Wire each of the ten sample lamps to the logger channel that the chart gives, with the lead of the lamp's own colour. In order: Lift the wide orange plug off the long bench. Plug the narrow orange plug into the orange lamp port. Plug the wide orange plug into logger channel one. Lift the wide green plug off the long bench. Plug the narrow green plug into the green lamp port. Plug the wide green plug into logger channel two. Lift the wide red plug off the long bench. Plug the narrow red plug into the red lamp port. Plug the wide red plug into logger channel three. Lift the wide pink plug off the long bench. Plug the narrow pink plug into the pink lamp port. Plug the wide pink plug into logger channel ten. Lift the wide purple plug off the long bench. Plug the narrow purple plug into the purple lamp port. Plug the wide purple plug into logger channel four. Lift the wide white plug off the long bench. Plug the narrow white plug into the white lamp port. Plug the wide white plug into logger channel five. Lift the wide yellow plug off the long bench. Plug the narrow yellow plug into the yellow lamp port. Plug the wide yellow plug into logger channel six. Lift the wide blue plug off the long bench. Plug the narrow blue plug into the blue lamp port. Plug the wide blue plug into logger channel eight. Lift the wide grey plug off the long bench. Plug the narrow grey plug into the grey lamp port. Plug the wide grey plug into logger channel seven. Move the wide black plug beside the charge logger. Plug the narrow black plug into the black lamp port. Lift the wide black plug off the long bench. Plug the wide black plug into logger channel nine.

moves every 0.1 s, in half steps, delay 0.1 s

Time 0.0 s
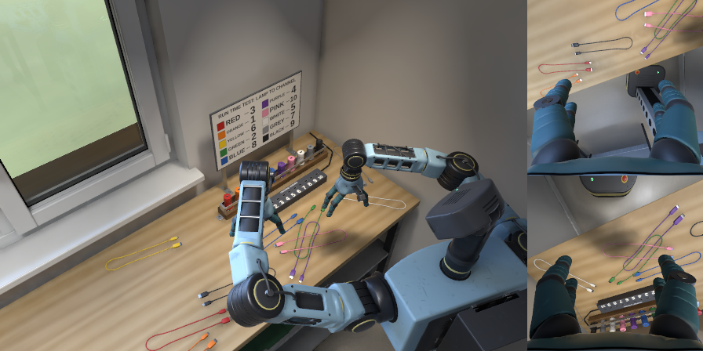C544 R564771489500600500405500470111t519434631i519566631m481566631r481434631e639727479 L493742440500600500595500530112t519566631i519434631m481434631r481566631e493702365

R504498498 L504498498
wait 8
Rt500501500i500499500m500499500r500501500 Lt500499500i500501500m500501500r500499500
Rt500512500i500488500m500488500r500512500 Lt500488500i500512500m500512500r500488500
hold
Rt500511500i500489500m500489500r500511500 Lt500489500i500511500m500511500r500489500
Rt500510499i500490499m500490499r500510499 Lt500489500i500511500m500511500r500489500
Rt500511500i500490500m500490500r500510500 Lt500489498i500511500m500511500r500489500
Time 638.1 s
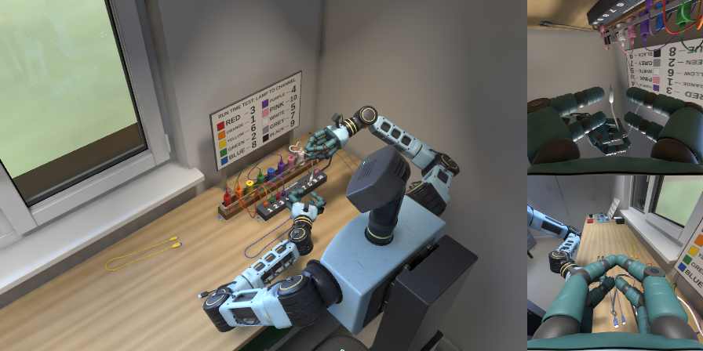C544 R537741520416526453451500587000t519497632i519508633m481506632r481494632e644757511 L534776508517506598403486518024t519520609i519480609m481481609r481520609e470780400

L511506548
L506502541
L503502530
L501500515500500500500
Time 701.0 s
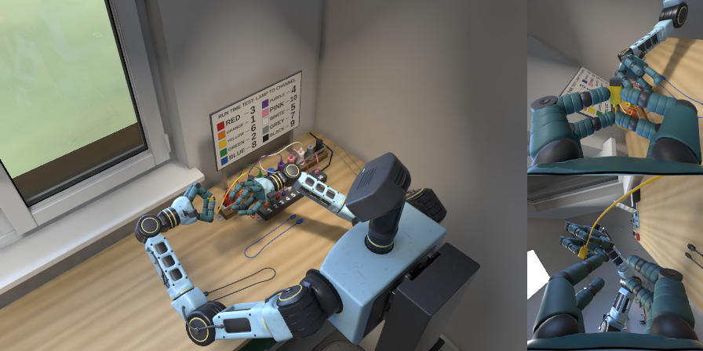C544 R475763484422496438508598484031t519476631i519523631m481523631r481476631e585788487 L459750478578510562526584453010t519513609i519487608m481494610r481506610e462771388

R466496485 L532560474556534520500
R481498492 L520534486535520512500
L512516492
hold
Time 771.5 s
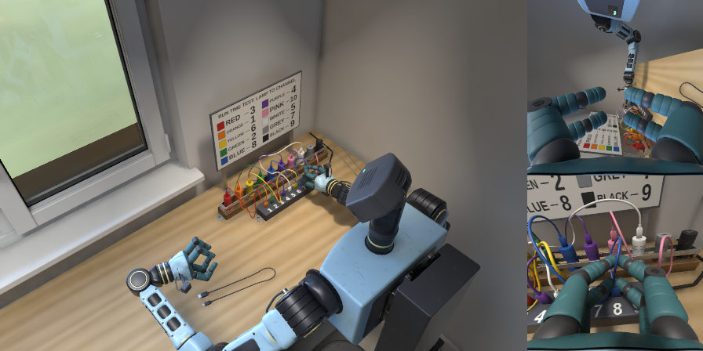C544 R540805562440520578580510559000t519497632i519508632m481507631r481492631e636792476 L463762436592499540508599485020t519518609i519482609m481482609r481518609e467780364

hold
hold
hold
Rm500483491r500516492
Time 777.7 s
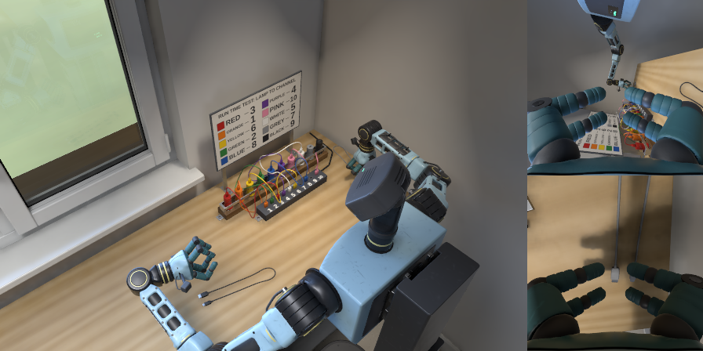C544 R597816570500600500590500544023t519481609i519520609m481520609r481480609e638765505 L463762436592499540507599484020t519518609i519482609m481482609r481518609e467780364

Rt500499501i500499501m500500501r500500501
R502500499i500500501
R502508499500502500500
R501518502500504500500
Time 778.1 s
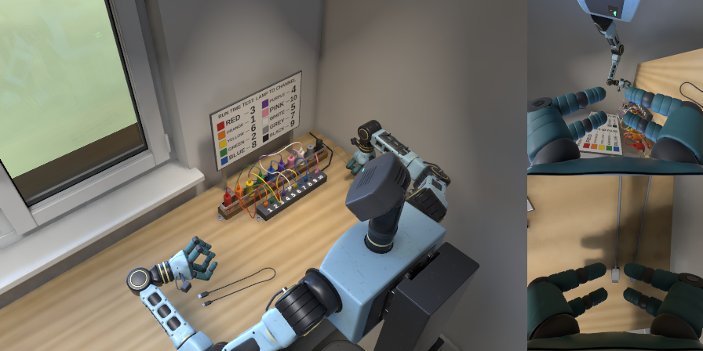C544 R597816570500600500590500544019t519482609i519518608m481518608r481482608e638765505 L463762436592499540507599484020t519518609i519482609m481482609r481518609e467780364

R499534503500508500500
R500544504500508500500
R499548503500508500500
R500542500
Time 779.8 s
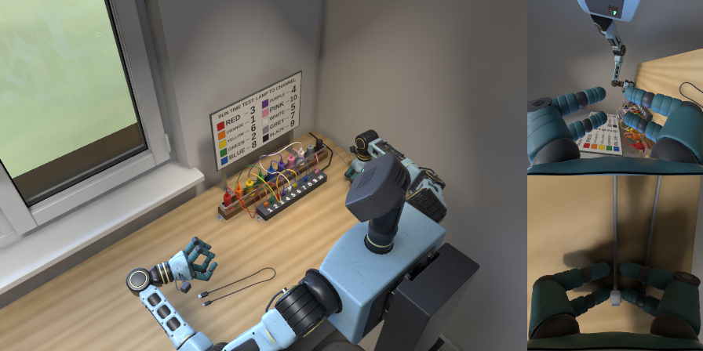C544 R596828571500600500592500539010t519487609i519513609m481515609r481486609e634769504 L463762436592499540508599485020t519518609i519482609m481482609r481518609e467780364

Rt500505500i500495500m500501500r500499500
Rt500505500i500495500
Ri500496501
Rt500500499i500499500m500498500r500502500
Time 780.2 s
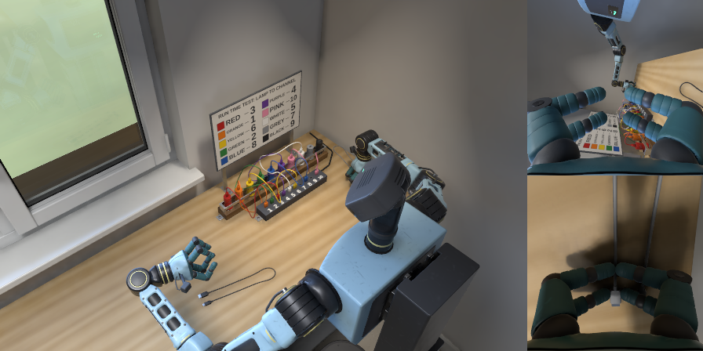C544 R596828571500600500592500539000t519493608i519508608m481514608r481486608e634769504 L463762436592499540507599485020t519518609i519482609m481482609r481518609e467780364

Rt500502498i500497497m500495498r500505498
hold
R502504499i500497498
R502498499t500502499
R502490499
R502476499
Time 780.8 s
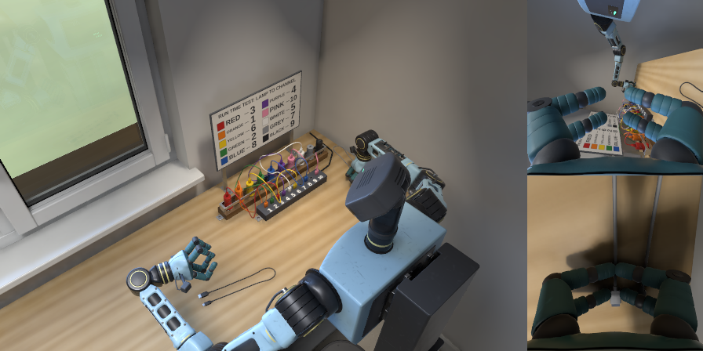C544 R597828571500600500592500539000t519494608i519507608m481513608r481487608e634769504 L463762436592499540507599485020t519518609i519482609m481482609r481518609e467780364

R502464499
R501460497
R501468497
R501480497
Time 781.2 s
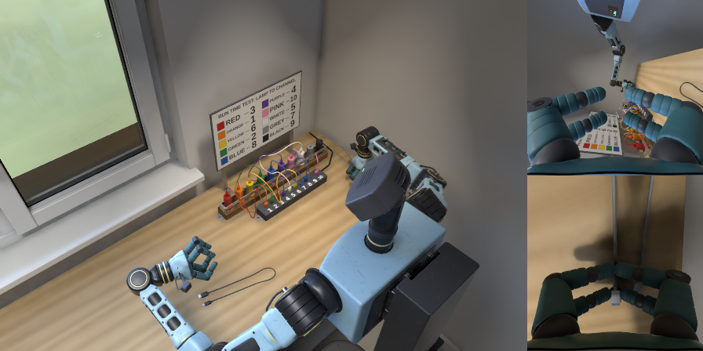C544 R597823571500600500592500539000t519494608i519507608m481513608r481487608e635768505 L463762436592499540507599484020t519518609i519482609m481482609r481518609e467780364

hold
hold
hold
R498496487498506501500
R496494473497512499500
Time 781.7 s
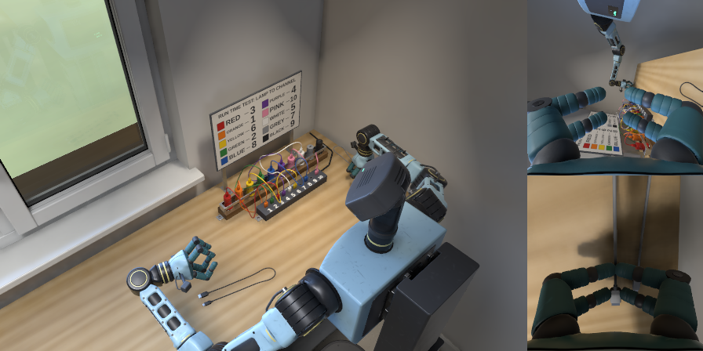C544 R597822571500600500592500539000t519494608i519507608m481513608r481487608e635768505 L463762436592499540507599484020t519518609i519482609m481482609r481518609e467780364

R491492449493526499500
R487490426490536498500
R483488408488546497500e535504477
R482488400488544497500
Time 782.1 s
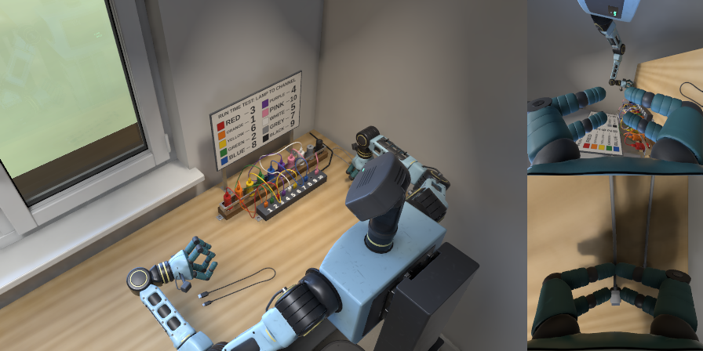C544 R595821565500600498596500529000t519494608i519507608m481513608r481487608e638768503 L463762436592499540507599484020t519518609i519482609m481482609r481518609e467780364

R477488405489522501500
R471490416491488504500
R465492435494442507500
R461494450499402512500
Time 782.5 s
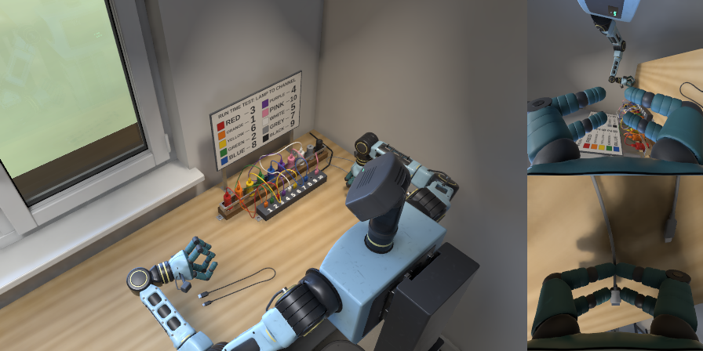C544 R592819551500600493599501515000t519494608i519507608m481513608r481487608e644769499 L463762436592499540507599485020t519518609i519482609m481482609r481518609e467780364

R458496458502374514500
R459496460503362516500
R461494459505358515500
R464496457506356513500
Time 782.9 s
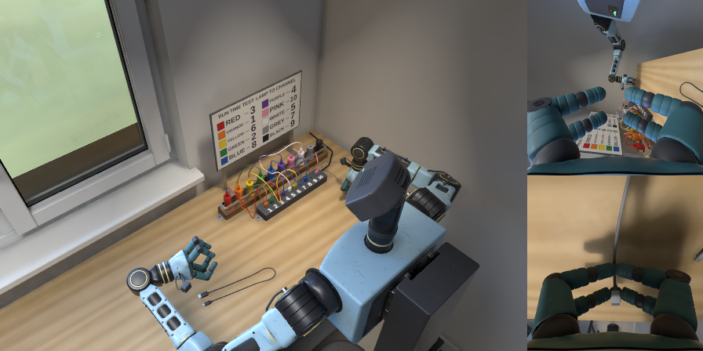C544 R585818544498600493574506567000t519494608i519507608m481513608r481487608e645767499 L463762436592499540507599484020t519518609i519482609m481482609r481518609e467780364

R469496453506356513500
R473496453506356513500
R478496453506356513500
R482498453506354513500
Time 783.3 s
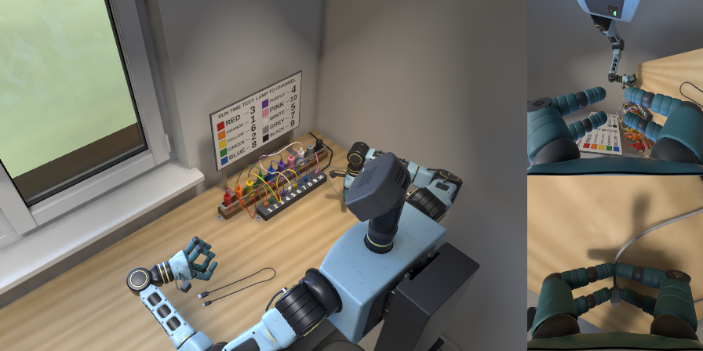C544 R579818537497600494505506600000t519494608i519507608m481513608r481487608e646765500 L463762436592499540507599484020t519518609i519482609m481482609r481518609e467780364

R486498456507354510500
R490498456507354510500
R493496461507356510500
R496498464507356510500
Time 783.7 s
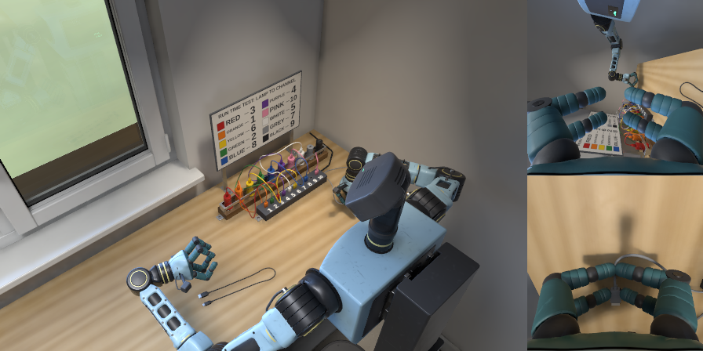C544 R577818530495600495432500574000t519494608i519507608m481513608r481487608e649762500 L463762436592499540507599484020t519518609i519482609m481482609r481518609e467780364

R499498470507356510500
R498500472507354510500
R498500477507354510500
R496500482507354510500
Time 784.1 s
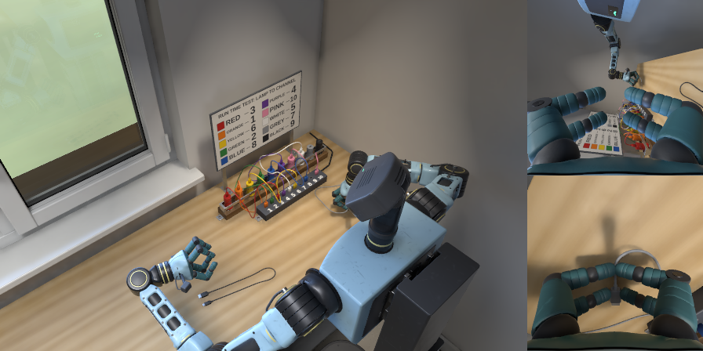C544 R576817525494600495400494504000t519494608i519507608m481513608r481487608e651758500 L463762436592499540507599485020t519518609i519482609m481482609r481518609e467780364

R496500486507356510500
R493498490507356510500
R489498492507356510500
R486500493507356510500
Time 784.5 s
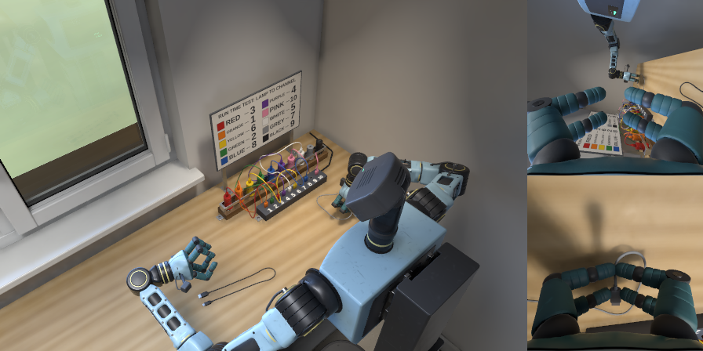C544 R575818523493600493427490432000t519494608i519507608m481513608r481487608e651757501 L463762436592499540507599484020t519518609i519482609m481482609r481518609e467780364

R480500496508356512500
R477500498508356512500
R472500498506356513500
R467500496506356513500
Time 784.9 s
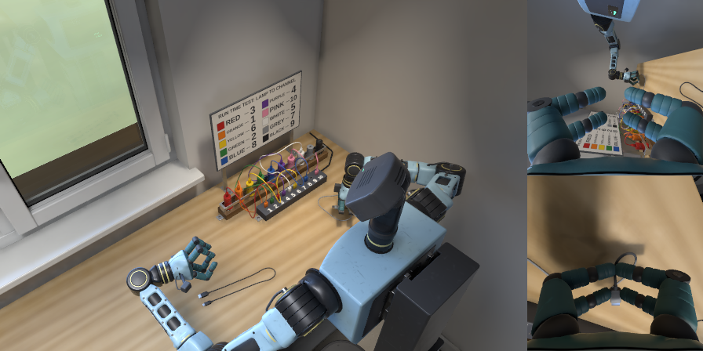C544 R572818522493599491497491400000t519494608i519507608m481513608r481487608e648758502 L463762436592499540507599484020t519518609i519482609m481482609r481518609e467780364

R461500492505360515500
R456500486506370513500
R443502474507400510500
R434504463507432506500
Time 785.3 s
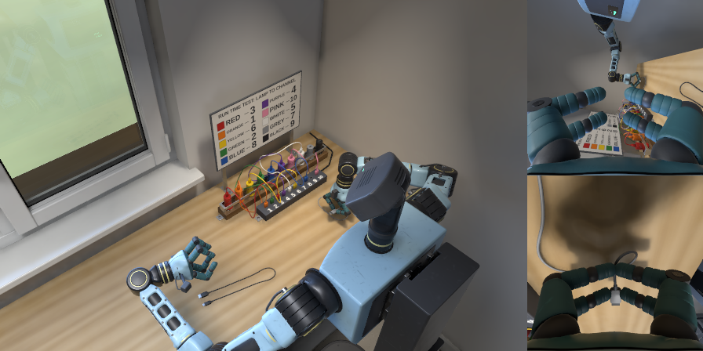C544 R566818521494599489567496426000t519494608i519507608m481513608r481487608e643762504 L463762436592499540507599484020t519518609i519482609m481482609r481518609e467780364

R421506451507466501500
R415508443508488498500
R411508438509502496500
R409508435509508496500
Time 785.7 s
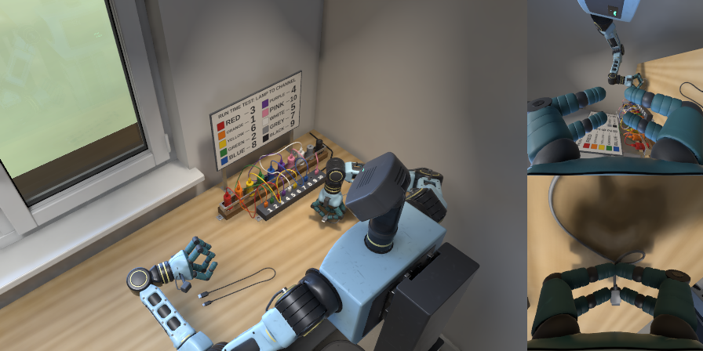C544 R555819515495599491586499448000t519494608i519507608m481513608r481487608e632769506 L463762436592499540507599484020t519518609i519482609m481482609r481518609e467780364

R409508435509510496500
R411508434509510496500
R415510438509510496500
R422512444509508496500
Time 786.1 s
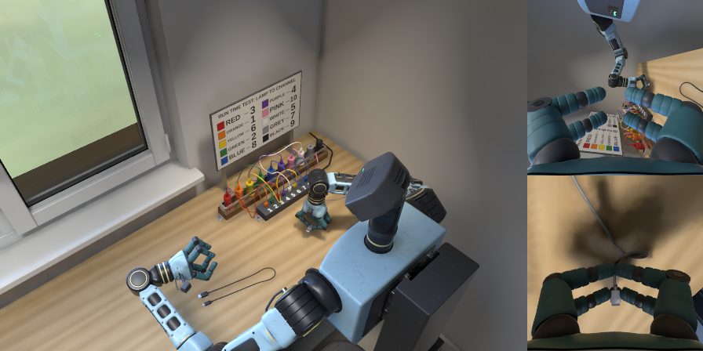C544 R540821506498600496583499445000t519494608i519507608m481513608r481487608e617776505 L463762436592499540507599484020t519518609i519482609m481482609r481518609e467780364

R439518456
R456524468
R473528480503502501500
R483528488
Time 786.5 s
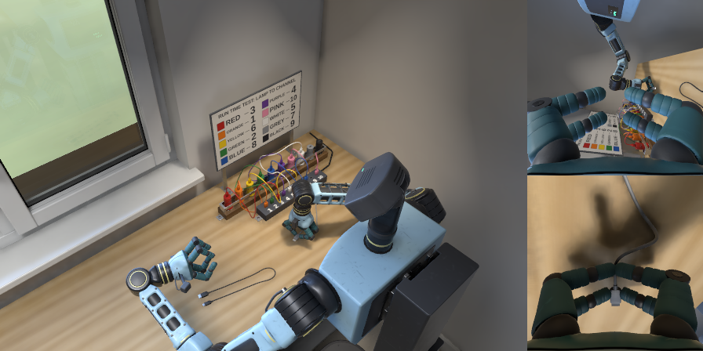C544 R529823498501600499581499442000t519494608i519507608m481513608r481487608e605779503 L463762436592499540508599485020t519518609i519482609m481482609r481518609e467780364

R492524493
R496518495
hold
hold
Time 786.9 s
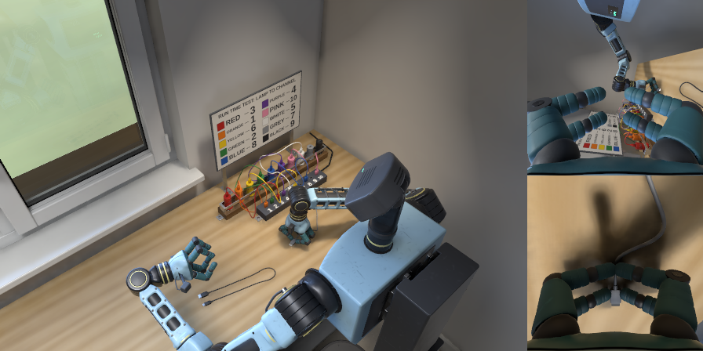C544 R527827497500600500581500441000t519494608i519507608m481513608r481487608e602780502 L463762436592499540507599485020t519518609i519482609m481482609r481518609e467780363

hold
R502500499
hold
hold
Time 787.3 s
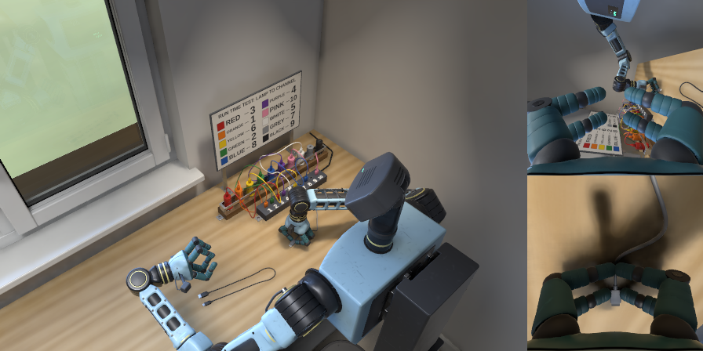C544 R526828496500600500581500441000t519494608i519507608m481513608r481487608e602781501 L463762436592499540508599485020t519518609i519482609m481482609r481518609e467780363

hold
Rt500500499i500498498m500497498r500503498
Rt500495500i500504500m500501499r500499499
Rt500488501i500511501m500505501r500494501
Rt500487501i500513501m500506501r500493501
Rm500506501r500493501
Rt500495500m500505500
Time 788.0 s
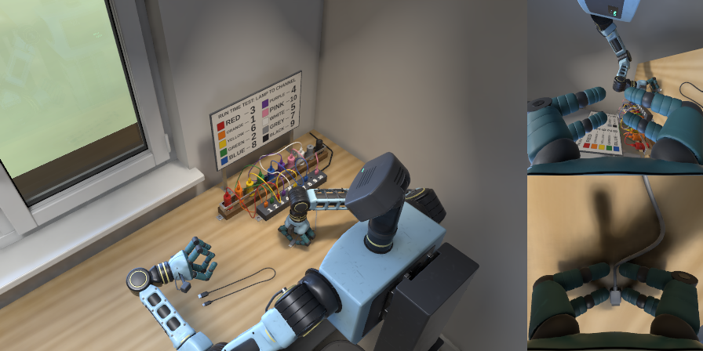C544 R526828496500600500581500441013t519485609i519514609m481516609r481484609e602781501 L463762436592499540508599485020t519518609i519482609m481482609r481518609e467780364

Rm500504500r500496500
hold
Rm500501500
Rm500500501r500499501
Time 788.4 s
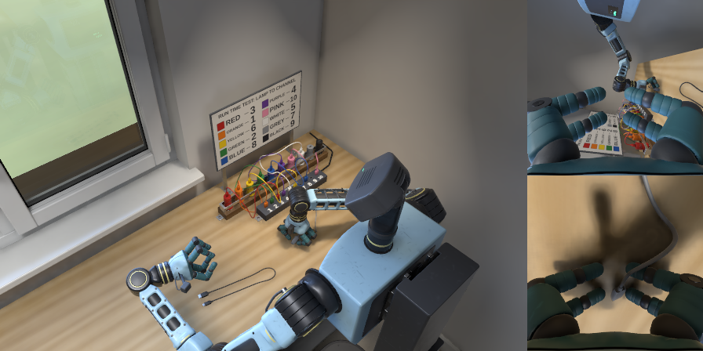C544 R526828496500600500581500441023t519480609i519520609m481521609r481479609e602781501 L463762436592499540508599485020t519518609i519482609m481482609r481518609e467780364

hold
hold
Rr500500501
Rm500499501
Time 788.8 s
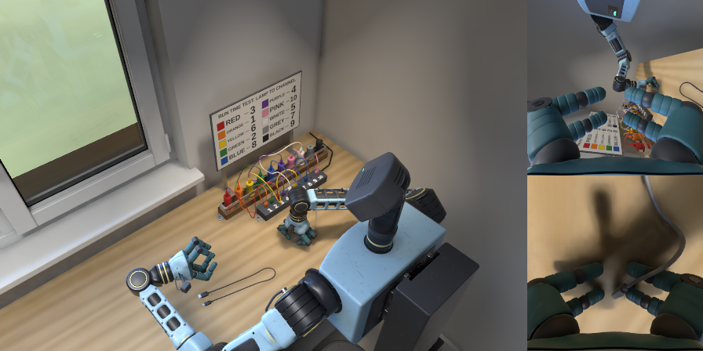C544 R526828496500600500581500441024t519480609i519520609m481521609r481479609e602781501 L463762436592499540508599485020t519518609i519482609m481482609r481518609e467780364

hold
Rr500501501
hold
hold
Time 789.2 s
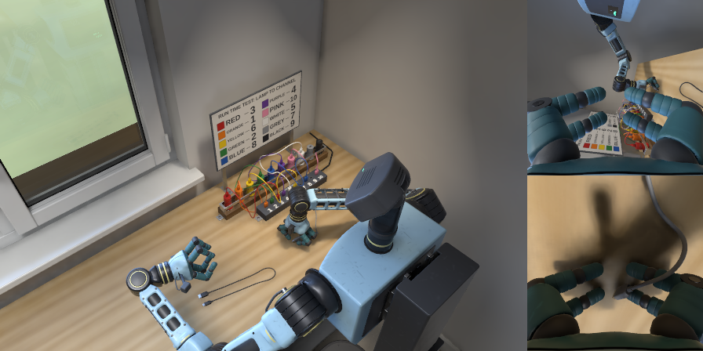C544 R526828496500600500581500441024t519480609i519520609m481520609r481479609e602780501 L463762436592499540508599485020t519518609i519482609m481482609r481518609e467780364

Rr500501500
hold
hold
hold
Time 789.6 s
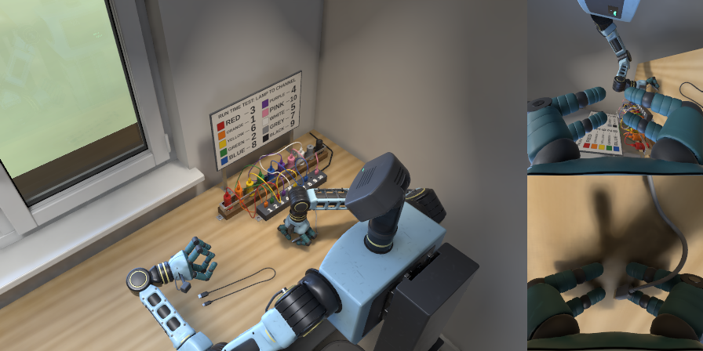C544 R526828496500600500581500441024t519480609i519520609m481520609r481480609e602780501 L463762436592499540508599485020t519518609i519482609m481482609r481518609e467780364

hold
hold
hold
hold
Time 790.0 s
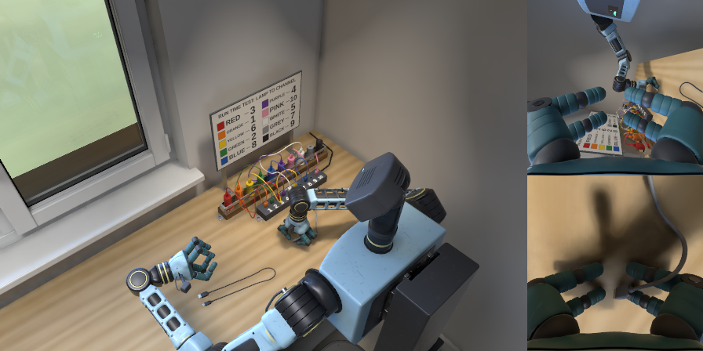C544 R526828496500600500581500441024t519480609i519520609m481520609r481480609e602780501 L463762436592499540508599485020t519518609i519482609m481482609r481518609e467780364

hold
hold
R503492501m500501500r500501500
R503482501 L505500502
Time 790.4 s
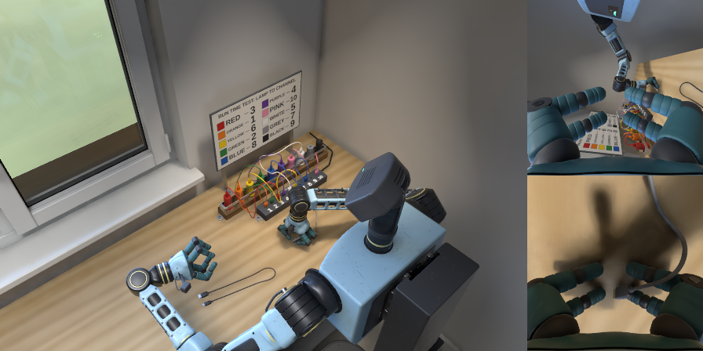C544 R526828496500600500581500441024t519480609i519520609m481520609r481480609e602780501 L463762436592499540508599485020t519518609i519482609m481482609r481518609e467780364

R503462501 L516504510499504503500
R503444501500502500500r500499500 L530512521499508507500e497500512
R508434503496516502500r500499500e500474522 L556526544499516516500
R518436505493534503500m500499500e514466529 L580540566499526525500e488496545
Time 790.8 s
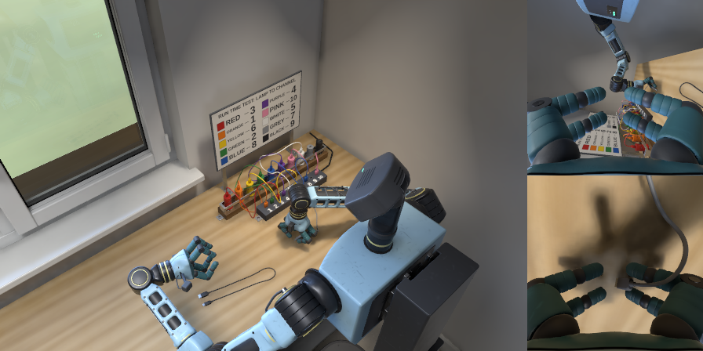C544 R526823497500600500581500441024t519480609i519520609m481521609r481481609e602779502 L464763437592500538506599484020t519518609i519482609m481482609r481518609e467780364

R530448508487566506500e537470527 L600550585499534536500e479486563
R541458512481592507500 L612556595502538546500e471474574
R546466514475614508500 L614560596504542556500e468464586
R550470512472624507500 L613564595508544563500e478466603
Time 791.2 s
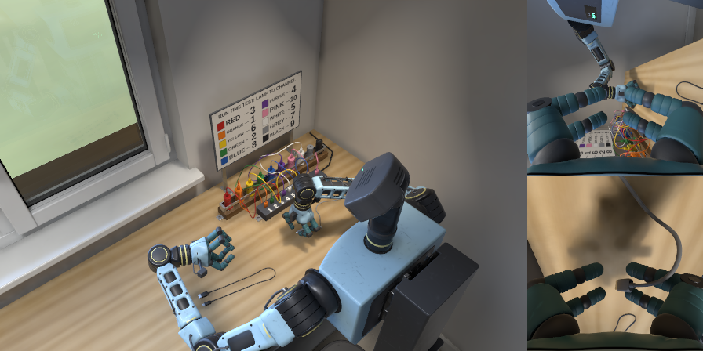C544 R530814497496600496561499421024t519480609i519520609m481520609r481480609e606775506 L478770448596515523488598485020t519518609i519482609m481482609r481518609e465779373

R548472513471630505500 L609562595510546568500e486460615
R545472512470630501500 L605560592515546573500e495458620
R540470514469632499500 L597556589518544576500e505456622
R535468514466630498500 L594554586521544576500
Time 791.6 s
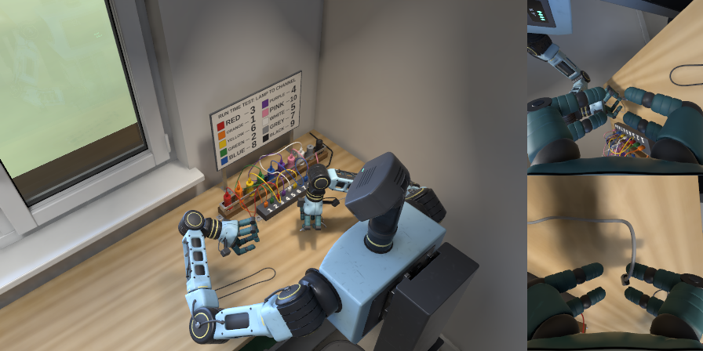C544 R537810499486598487498486401024t519480609i519520609m481520609r481480609e618777504 L495781463589546500454589497020t519518609i519482609m481482609r481518609e462773390

R532466516465630497500 L586550583523542577500
R530466517463630496500 L582548581526542578500
R527464520462630494500 L580544580528542578500
R526462523459630493500 L576542577528542578500
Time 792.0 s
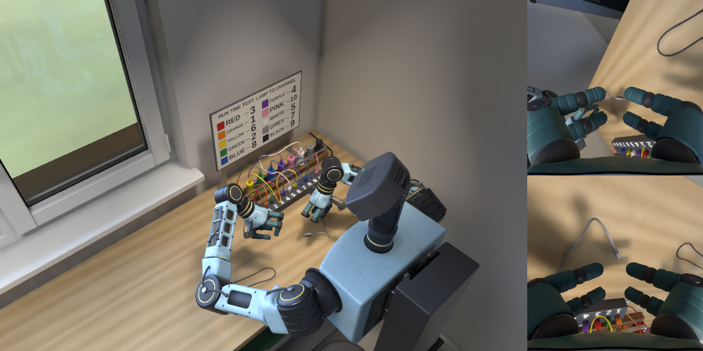C544 R542804502475595482435470430024t519480609i519520609m481520609r481480609e626778501 L509790476562577489425563521020t519518609i519482609m481482609r481518609e466767408

R524462528456630492500 L574540576528542578500
R523462531456630492500 L569540571529540575500
R523462535455630493500e528496489 L558546561526536565500
R523460540455628493500e530492493 L545556549522528551500
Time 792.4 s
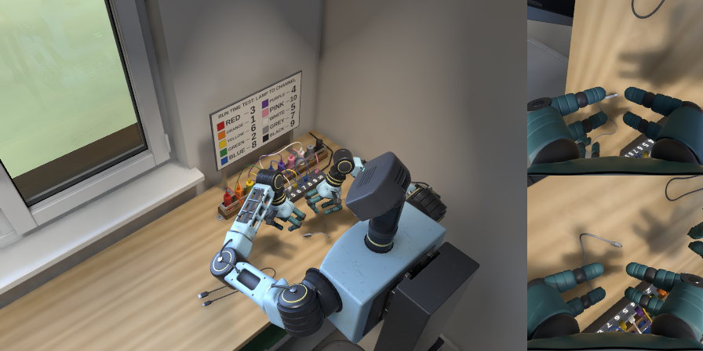C544 R545799506466592482407465497024t519480609i519520609m481520609r481480609e632779498 L520797488524597492415525546020t519518609i519482609m481482609r481518609e476760424

R526460545453628494500 L530572530515518533500
R528460549451626494500 L516580515509510518500
R528462551451624494500 L506574504
R530464550452616496500 L502558499
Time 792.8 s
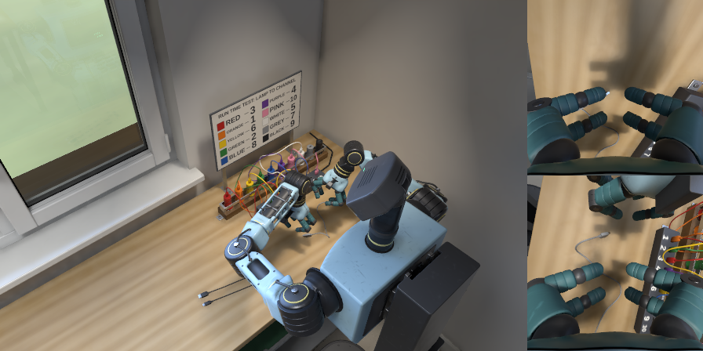C544 R549792513457589486429476566024t519480609i519520609m481520609r481480609e636779496 L525808495501600499418502558020t519518609i519482609m481482609r481518609e484759430

R528472540462594498500 L499534498503500501500
R522478532471570498500e511498495
R515488517484542499500e511494499
R506492508
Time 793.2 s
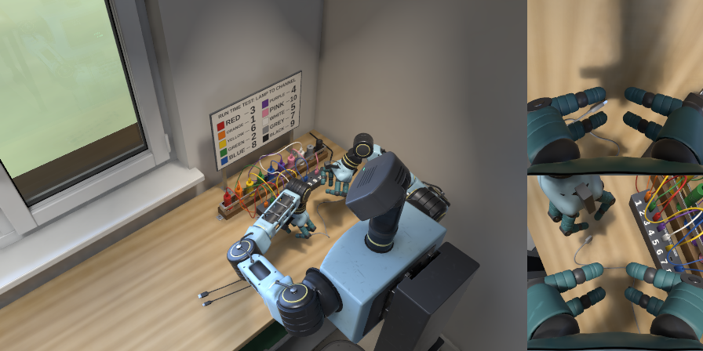C544 R554788521451587491475496597024t519480609i519520609m481520609r481480609e638779494 L526815495500600500419500559020t519518609i519482609m481482609r481518609e485762430

hold
hold
R500498496500500500500
hold
hold
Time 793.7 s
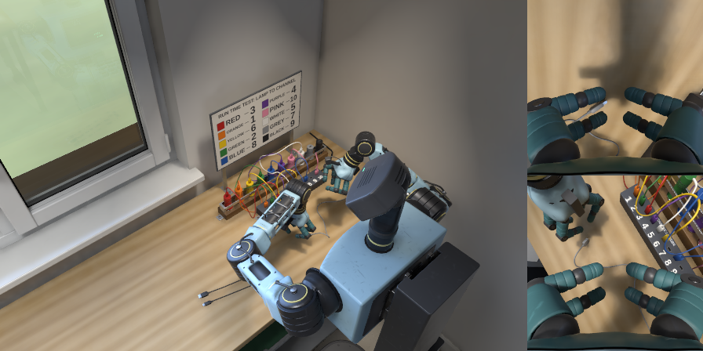C544 R555787522451587492484500599024t519480609i519520609m481520609r481480609e639778495 L525815495500600500419500558020t519518609i519482609m481482609r481518609e485762430

hold
R498498496
hold
R498498496
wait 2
L501500497500512500500
L502500499500530500500
L505502502500560500500
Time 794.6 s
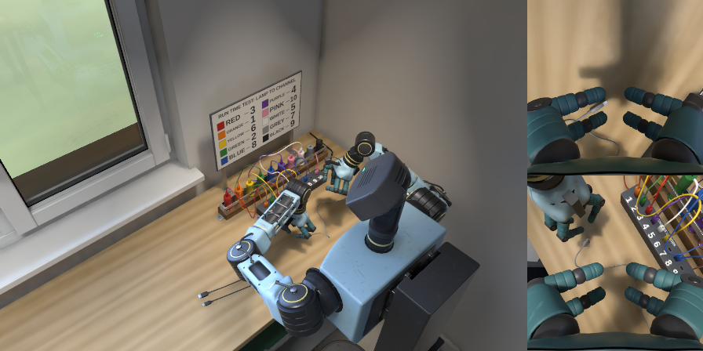C544 R554787522451587492484500599024t519480609i519520609m481520609r481480609e639778495 L526815495500600500419500559020t519518609i519482609m481482609r481518609e485762430

L509504505500586500500
L514506507500608500500
L518506509500620500500
L522508509500622500500e516476519
